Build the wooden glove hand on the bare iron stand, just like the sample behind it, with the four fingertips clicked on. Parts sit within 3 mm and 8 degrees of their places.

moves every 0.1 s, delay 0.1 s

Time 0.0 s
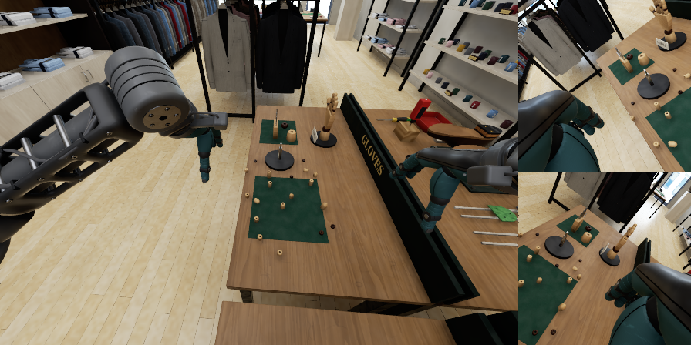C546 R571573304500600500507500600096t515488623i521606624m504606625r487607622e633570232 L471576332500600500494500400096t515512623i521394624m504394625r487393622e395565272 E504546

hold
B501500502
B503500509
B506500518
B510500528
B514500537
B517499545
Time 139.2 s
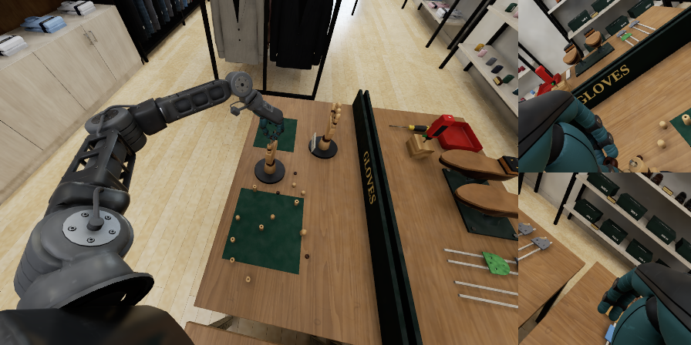C556 R622599179500600500600500493056t515511624i524582625m506582625r490541566e557551098 L513632381505600501401504515006t515465625i524444625m507444625r490457556e412587339 E553556

L500519500t502489497i498506498m499506497
L500522500t500496499i499502499m500502499
L500516500t499501500i500499500m500499500
L500509500t499503500i501497500m500496500
Lt499505500i500495500m500495500
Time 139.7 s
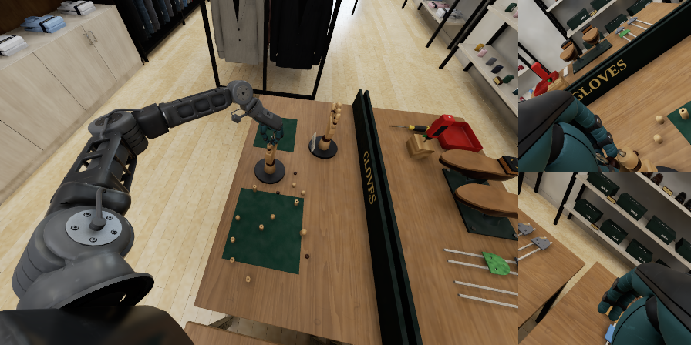C556 R622599179500600500600500493056t515511624i524582625m506582625r490541566e557551098 L513639381505600501401505515009t516467625i524442625m507443625r490457556e413589339 E553556

Lt500509499i500489500m500488500r500502504
Lt500506499i500492500m500490500
Li500495500m500494500r500502509
Lr500501507
Lr500502507
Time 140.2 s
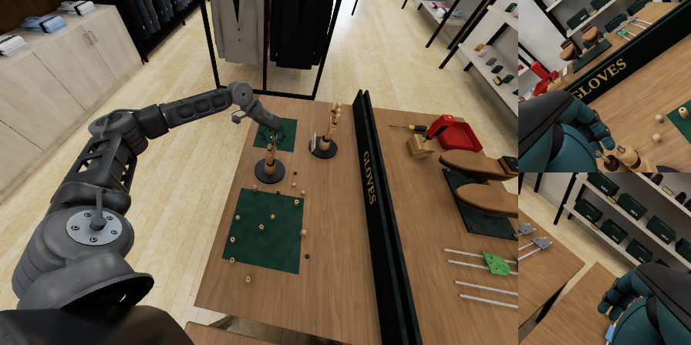C556 R622599179500600500600500493056t515511624i524582625m506582625r490541566e557551098 L513640381505600501401504515028t515474624i524432625m506432625r490460562e413589339 E553556

Lr500500506
hold
L500492500r500499503
L500480499r500500498
L497470493500502500500r500500497
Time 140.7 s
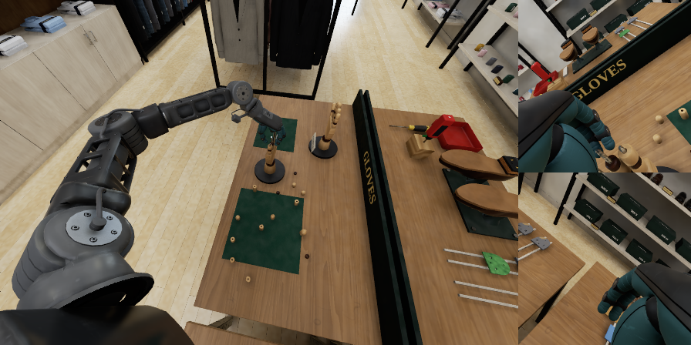C556 R622599179500600500600500493056t515511624i524582625m506582625r490541566e557551098 L513638381505600501401504516028t515475624i524432625m506432625r490460570e413589339 E553556

L492467483500505500500r500500497
L485479469500509501500r500500498
L479498456500511501500
L477515450500513501500
L477522450500514501500
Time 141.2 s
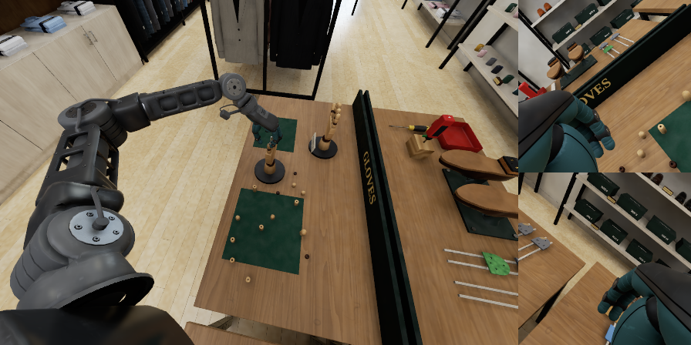C556 R622599179500600501600500493056t515511624i524582625m506582625r490541566e557551098 L506629366504600501404503528028t515475624i524432625m506432625r490460566e404580337 E553556

L478525452500515500500
L479526453500516500500
L479528454499517501500
L479529454499517501500
L479530454500517501500
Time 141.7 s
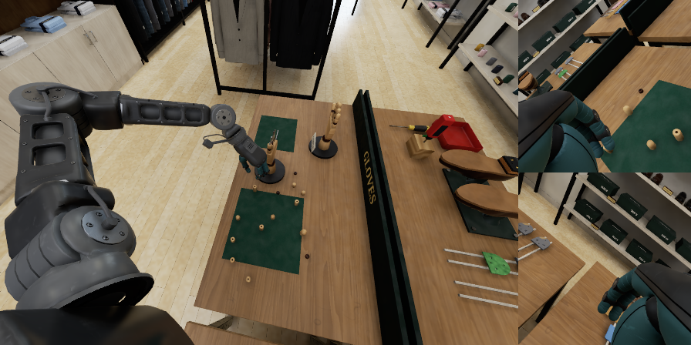C556 R622599179500600500600500493056t515511624i524582625m506582625r490541566e557551098 L495642342503600500416502554028t515475624i524432625m506432625r490460566e395566332 E553556

L479531455500517501500
L480532456500517501500
L480532456500516501500
L480533456500515501500
L480534457500514501500
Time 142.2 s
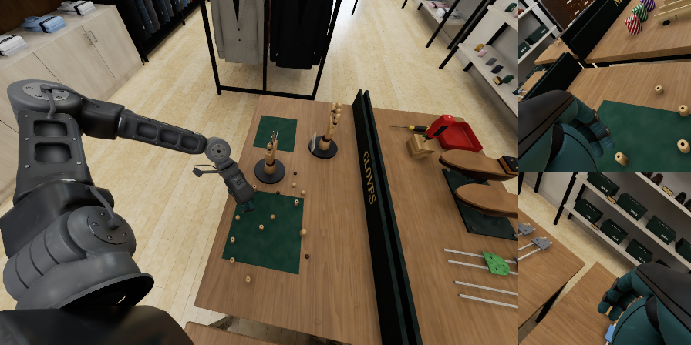C556 R622599179500600500600500493056t515511624i524582625m506582625r490541566e557551098 L484658319501600500435501576028t515475624i524432625m506432625r490460566e394565332 E553556

L482534460500513501500
L484533464500511501500
L488529474500508500500
L493523484500505500500
L497516493
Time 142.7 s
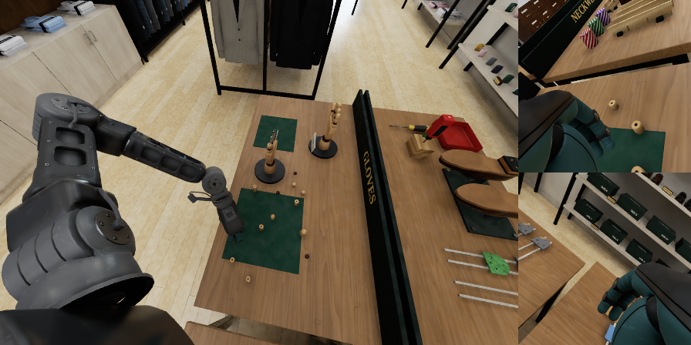C556 R622599179500600500600500493056t515511624i524582625m506582625r490541566e557551098 L476674301501600500450501587028t515475624i524432625m506432625r490460566e396573333 E553556

L499511498
L500507500
hold
hold
hold
